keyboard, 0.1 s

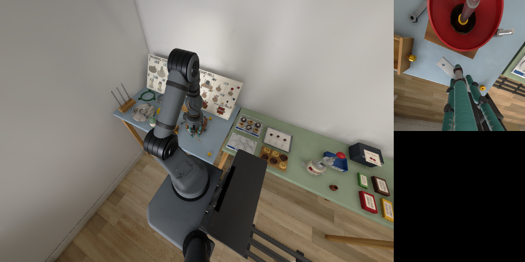R -12 762 496, 0 100 1, 79 -1 61, 35. Camera 847, 0 83 56, 100 0 0

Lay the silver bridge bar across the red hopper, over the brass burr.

> d1 r22 w6 q1 x9
